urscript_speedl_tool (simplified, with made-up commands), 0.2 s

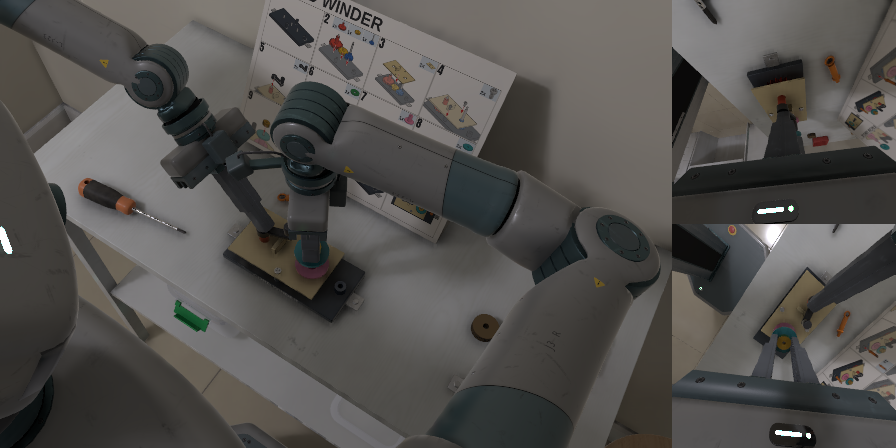R -15 747 433, 0 100 -1, 4 1 100, 25. L -90 766 482, 51 76 -40, 61 0 79, 0. Base. Camera 850, 2 85 53, 100 -3 0

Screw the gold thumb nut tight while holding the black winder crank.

right: speedl(in_tool([-0.001, -0.001, 0.000, 0.00, -0.02, 0.02]), a=5)
right: rq_move(255)
left: speedl(in_tool([0.000, 0.000, 0.000, 0.00, 0.00, 0.00]), a=5)
left: rq_move(255)
set_base([0.000, 0.000, 0.00])
